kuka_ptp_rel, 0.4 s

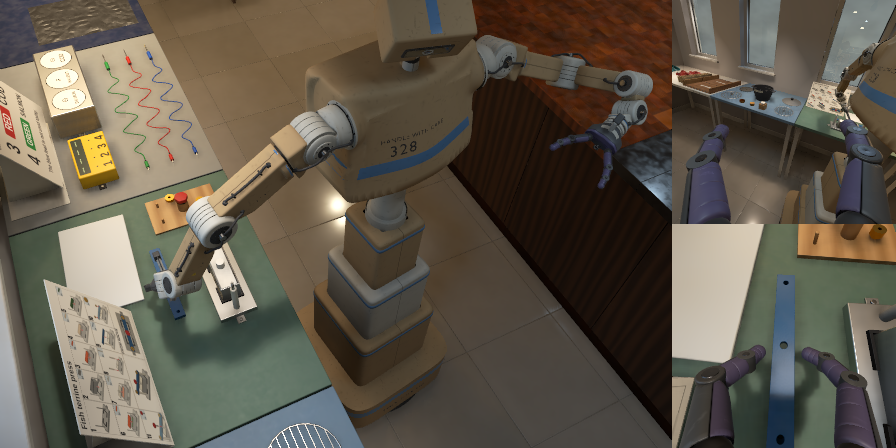R joints -3 70 -92 48 -37 23 -7, -185 -646 45, -61 9 -79, 14 99 1, 42, tips 0 -30 146, 0 29 146. L joints 15 63 7 95 -78 51 136, 348 301 449, 17 -97 -14, -96 -20 19, 126, tips 0 75 146, 0 -74 147. Torso joints 725. Base. Camera 864 -828 1528, -50 37 -78, 57 82 3

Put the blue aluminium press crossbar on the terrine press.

R: PTP_REL {A1 -1.24, A2 -7.59, A3 -2.13, A4 -11.71, A5 2.08, A6 4.67, A7 -0.59}
R: GRIP(41.8)
L: PTP_REL {A1 -0.10, A2 0.00, A3 0.12, A4 0.06, A5 -0.01, A6 0.01, A7 0.01}
